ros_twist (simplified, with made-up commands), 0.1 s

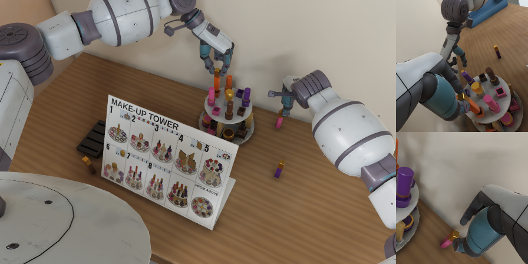R 898 -146 121, 5 3 -100, 97 24 6, 18, tips 21 31 153, 23 85 155, 8 54 93. L 856 95 236, 0 -7 -100, -11 99 -7, 2, tips 22 -42 153, 24 -72 155, 9 -56 79. Base. Camera 134 -163 923, 54 25 -80, 40 -91 -1

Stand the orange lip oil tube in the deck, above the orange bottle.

right_twist: {linear: {x: 0.000, y: 0.000, z: 0.000}, angular: {x: 0.00, y: 0.00, z: 0.00}}
right_gripper: {position: 0.018}
right_thumb: {thumb_x: 0.000, thumb_y: 0.000, thumb_z: 0.000}
right_index: {index_x: 0.000, index_y: 0.000, index_z: 0.000}
right_middle: {middle_x: 0.000, middle_y: 0.000, middle_z: 0.000}
left_twist: {linear: {x: 0.004, y: 0.001, z: -0.010}, angular: {x: 0.00, y: 0.00, z: 0.00}}
left_gripper: {position: 0.000}
left_thumb: {thumb_x: 0.000, thumb_y: 0.000, thumb_z: 0.000}
left_index: {index_x: 0.000, index_y: 0.000, index_z: 0.000}
left_middle: {middle_x: 0.000, middle_y: 0.000, middle_z: 0.000}
cmd_vel: {linear: {x: 0.000, y: 0.000}, angular: {z: 0.00}}
